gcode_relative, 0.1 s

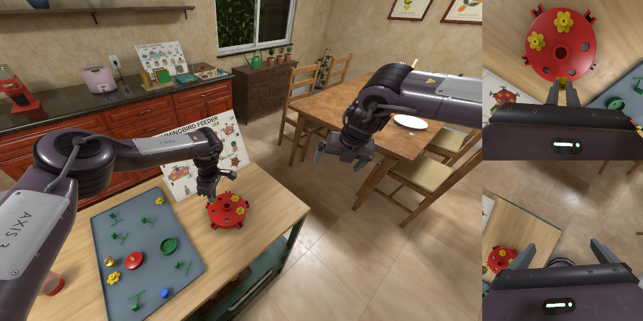R 549 -342 282, 27 -11 -96, -39 -92 -1, 110. L 588 76 91, -1 1 -100, -94 34 1, 13. Base. Camera 142 -8 678, 75 -5 -66, -7 -100 0

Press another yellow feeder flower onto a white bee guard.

T2 G91 G1 X7.9 Y-6.3 Z-3.2 A-0.4 B0.1 C-2.4 S8.7
